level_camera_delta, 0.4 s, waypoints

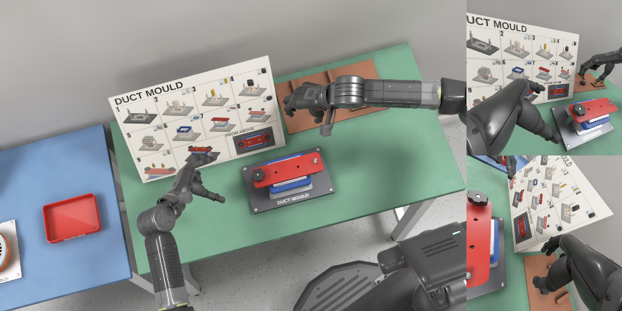R 45 1520 656, 0 100 0, -91 0 41, 55, tips 15 12 124, 23 82 125, 6 82 126, -10 41 65, -21 39 59. L -191 1500 479, 72 67 18, 24 0 -97, 96, tips 15 11 123, 24 -102 125, 6 -105 125, -10 -40 66, -21 -39 59. Base. Camera 1641, -9 94 34, 100 10 0

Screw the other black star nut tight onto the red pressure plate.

R553530569500461501501t500500500i500500500m500501500r500499501l500500500 L500500501500500500499t500500501i499499499r500500500l500500500 B500500500
